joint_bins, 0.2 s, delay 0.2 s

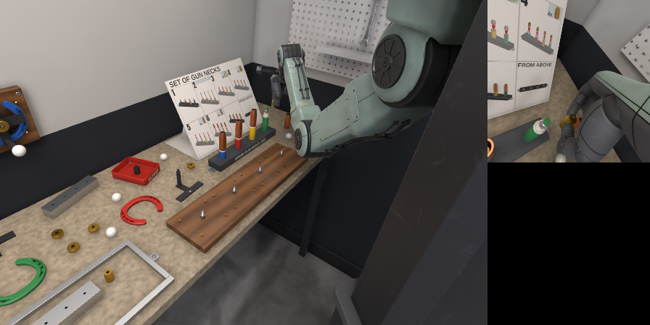R joints -1 40 78 -6 -81 9, 814 13 145, 1 0 -100, 99 -16 1, 5, tips 22 38 128, 24 71 131, 8 53 76, -14 51 68. Torso joints 680. Base. Camera -289 299 644, 81 -13 -57, -12 -99 5

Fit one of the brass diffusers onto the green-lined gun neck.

126 128 128 127 127 129 0 128 128 128 128 128 128 128 128 128 128 128 128 128 128 128 128
